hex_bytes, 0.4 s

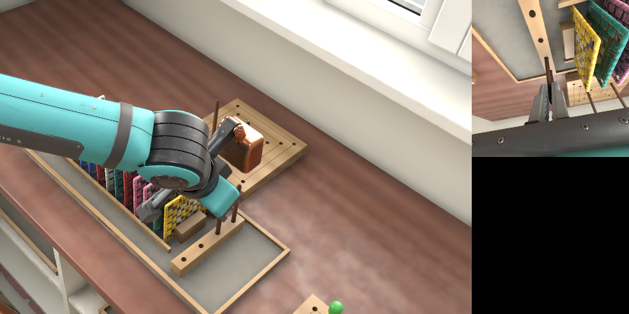R 51 680 581, 34 87 36, -73 0 68, 6. Camera 1593, 8 70 71, 99 -11 0

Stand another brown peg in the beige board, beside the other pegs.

6E780E652800800800FF0
